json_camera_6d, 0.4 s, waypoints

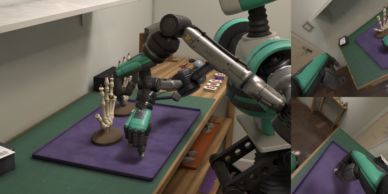R -13 174 1427, -2 95 31, -34 28 -89, 0, tips 15 36 124, 16 57 126, 6 44 66, -10 41 59, -21 40 53. L -33 14 1055, -2 95 31, 96 11 -27, 16, tips 15 -25 125, 15 -68 125, 7 -44 74, -10 -41 66, -22 -39 60. Base. Camera 644, 3 -95 -31
{"right": {"position": [-0.013, 0.174, 1.427], "rotation": [0.938, 0.122, -0.323, -0.345, 0.284, -0.895], "gripper": 0.000, "thumb": [0.015, 0.036, 0.124], "index": [0.016, 0.057, 0.126], "middle": [0.006, 0.044, 0.066], "ring": [-0.010, 0.041, 0.059], "little": [-0.021, 0.040, 0.053]}, "left": {"position": [-0.033, 0.014, 1.055], "rotation": [0.293, -0.294, 0.910, 0.956, 0.114, -0.271], "gripper": 0.016, "thumb": [0.015, -0.025, 0.125], "index": [0.015, -0.068, 0.125], "middle": [0.007, -0.044, 0.074], "ring": [-0.010, -0.041, 0.066], "little": [-0.022, -0.039, 0.060]}, "base": [0.000, 0.000, 0.000]}

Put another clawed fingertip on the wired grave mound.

{"right": {"position": [-0.067, 0.114, 1.425], "rotation": [0.937, 0.109, -0.332, -0.339, 0.510, -0.790], "gripper": 0.001, "thumb": [0.016, 0.044, 0.122], "index": [0.017, 0.050, 0.123], "middle": [0.006, 0.044, 0.064], "ring": [-0.010, 0.042, 0.057], "little": [-0.021, 0.041, 0.052]}, "left": {"position": [-0.033, 0.014, 1.056], "rotation": [0.293, -0.294, 0.910, 0.956, 0.114, -0.271], "gripper": 0.016, "thumb": [0.015, -0.025, 0.125], "index": [0.015, -0.067, 0.125], "middle": [0.007, -0.043, 0.074], "ring": [-0.010, -0.041, 0.066], "little": [-0.022, -0.040, 0.058]}, "base": [0.000, 0.000, 0.001]}
